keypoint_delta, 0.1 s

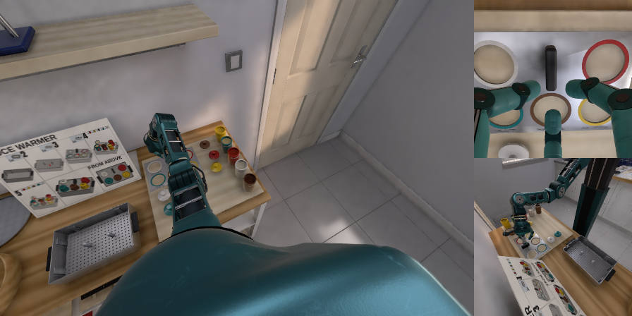R -324 665 480, 1 100 7, 100 -1 -6, 31, tips 0 -24 152, 21 12 152, -21 12 153. Base. Camera 1606, 0 82 58, 100 0 0

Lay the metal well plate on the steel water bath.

R499528499505499500496500500t500500500i500500500m500499500 B500500500
